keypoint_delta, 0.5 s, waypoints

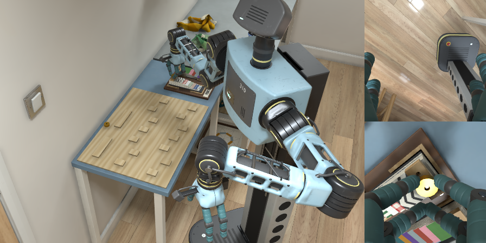R -12 1225 1707, -1 100 0, -54 -1 84, 13, tips 19 -13 129, 19 17 131, -19 5 127, -19 -5 127. L 76 892 632, 0 100 0, -35 0 94, 112, tips 19 66 131, 19 -66 131, -19 -66 131, -19 66 131. Base. Camera 1288, 1 67 74, 100 -2 0

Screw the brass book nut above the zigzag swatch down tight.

R503501489484501508524501492t500521489i500461474m500475482r500525482 L501499501500501500500501500 B500500500
